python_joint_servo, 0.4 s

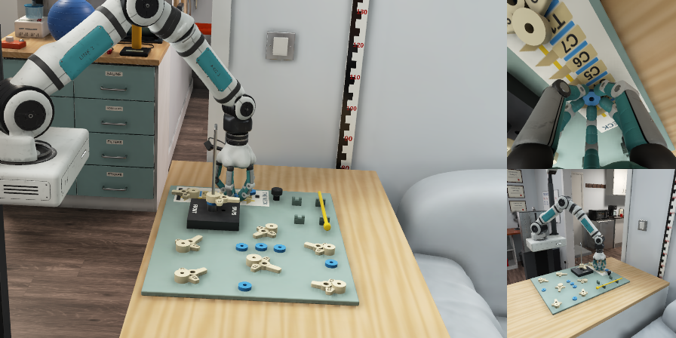R joints -34 46 93 -1 41 35, 537 327 27, 1 0 -100, 100 -1 1, 25, tips 0 -20 147, 19 -6 147, 13 17 147, -12 17 147, -19 -7 147. Torso joints 691. Base. Camera 529 -1547 802, 3 94 -35, 100 -1 6
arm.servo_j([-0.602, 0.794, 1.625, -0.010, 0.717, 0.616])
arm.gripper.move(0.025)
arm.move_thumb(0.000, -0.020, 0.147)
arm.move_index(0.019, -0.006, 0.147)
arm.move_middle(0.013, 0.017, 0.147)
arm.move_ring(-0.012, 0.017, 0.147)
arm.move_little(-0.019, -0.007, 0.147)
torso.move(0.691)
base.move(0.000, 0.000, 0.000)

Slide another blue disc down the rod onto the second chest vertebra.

arm.servo_j([-0.600, 0.737, 1.641, -0.009, 0.759, 0.612])
arm.gripper.move(0.010)
arm.move_thumb(0.000, -0.018, 0.146)
arm.move_index(0.018, -0.006, 0.146)
arm.move_middle(0.012, 0.016, 0.146)
arm.move_ring(-0.011, 0.014, 0.146)
arm.move_little(-0.018, -0.006, 0.147)
